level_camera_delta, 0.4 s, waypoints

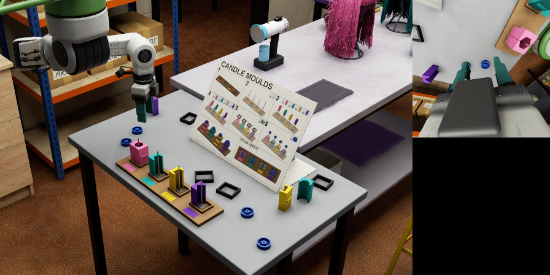R -198 953 1622, 0 100 -1, -27 -1 -96, 56. Base. Camera 1944, 0 54 84, 100 0 0

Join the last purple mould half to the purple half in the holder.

R503515622501437500500 B500500500
